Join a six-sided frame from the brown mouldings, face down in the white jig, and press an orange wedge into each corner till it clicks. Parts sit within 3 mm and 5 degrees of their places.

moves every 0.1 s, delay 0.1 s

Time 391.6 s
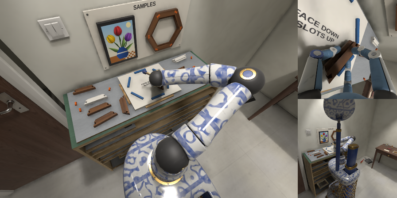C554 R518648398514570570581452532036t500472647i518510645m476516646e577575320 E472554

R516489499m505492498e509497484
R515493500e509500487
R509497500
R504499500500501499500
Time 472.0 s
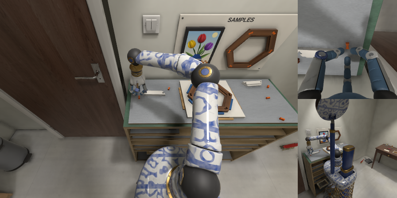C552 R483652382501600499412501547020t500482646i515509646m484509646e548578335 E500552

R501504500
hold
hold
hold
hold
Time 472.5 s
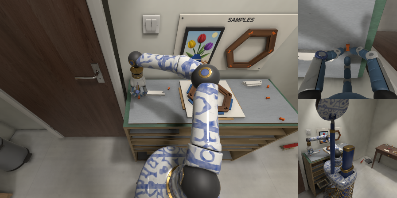C552 R483654382500600500412500547020t500482646i515509646m484509646e549579336 E500552

hold
R499504500
R499508500
R499509500
R500509500
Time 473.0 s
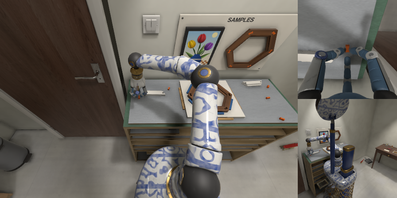C552 R483656382500600500412500547020t500482646i515509646m484509646e548580336 E500552

R500508500
R500505500
hold
hold
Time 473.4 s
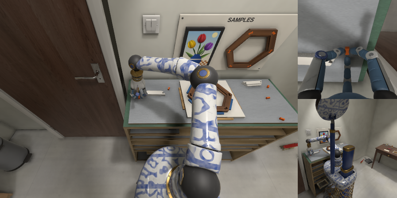C552 R483659382500600500412500547020t500482646i515509646m484509646e548581337 E500552

hold
Rt500504500i496498500m504498500
hold
Rt500504500i496498500m504498500
Rt500504500i496498500m504497500
Rt500504500i496498500m504497500
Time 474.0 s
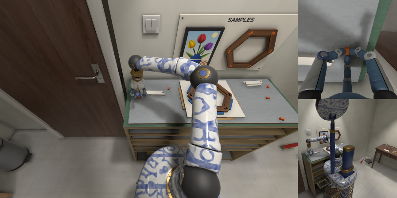C552 R483659382500600500412500547012t500486646i512507647m488507646e548581337 E500552

Rt500504500i496497500m504497500
Rt500499500i500500499m502499500
Rt500503498i495497497m504498497
Rt500507497i491495495m508495495
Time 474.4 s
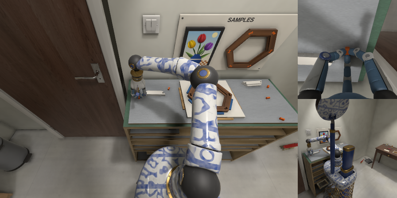C552 R483659382500600500412500547008t500488647i510506647m490505647e548581337 E500552

Rt500509495i488493493m510494493
hold
Rt500508496i490493494
Rm509495495
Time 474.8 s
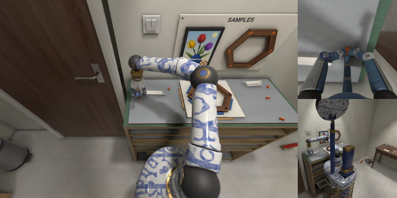C552 R483659382500600500412500547004t500489646i509506646m492504646e548581337 E500552

hold
hold
R500484499t500505497i493495496m506497497
R503468499e503487493
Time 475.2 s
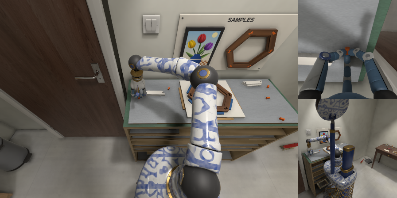C552 R483659382500600500412500547005t500489646i509505646m492504646e548581337 E500552

R516461499e512484489
R532464500501500499500t500507497m507496496e523481485
R548476500502501498500i491494495m508496496e533483482
R557490499502501498500t500508496i490493494m509495495e538487480
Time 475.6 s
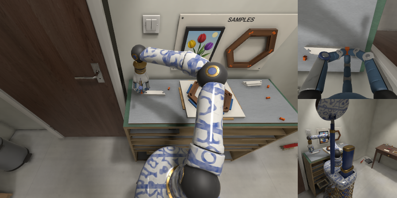C552 R490644382500600501412500547005t500489646i509505646m491504646e554574332 E500552

R561498499502501498500e539491478
R562500499502501497500t500507497i492494495m508496496e537492476
R562500499502501497500i491493494m509496495e534494476
R561500500502501496500t500508496i490493494m509495495e531495475
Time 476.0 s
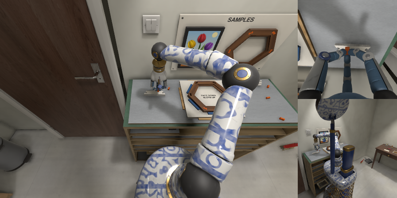C552 R516642382503600505413501549005t500489646i509505646m492504646e571569322 E500552

R562500499502501496500t500507497i492494495m507496496e529496475
R561500499502502497500t500506497i493495496m506497497e528497474
R561502499503502497500i494495496e526500475
R558504500e523503477
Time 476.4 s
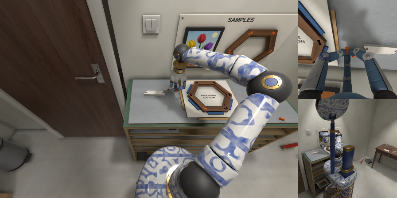C552 R546642381508599509414503551005t500489646i509505646m492504646e587568308 E500552

R545509500501500498500i493494496e517505484
R530512500e512506491
R514510500
R504506500
